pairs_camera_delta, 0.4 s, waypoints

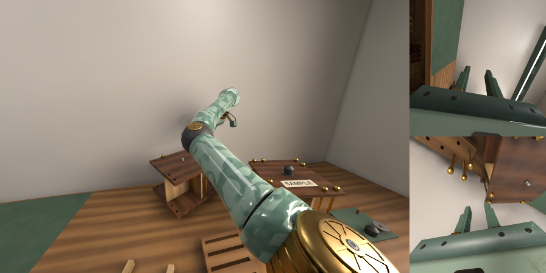R 16 -7 688, -42 76 51, -52 26 -81, 30. L -570 321 -226, -35 -29 89, 0 -95 -31, 34. Base. Head -60 18. Camera 1244, 0 -95 -30

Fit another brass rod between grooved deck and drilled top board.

R: position x=+65 y=+31 z=+38 rotation rx=-0.3 ry=-10.6 rz=-4.1 | L: position x=+0 y=+0 z=+0 | head pan=+0.2 tilt=+0.0
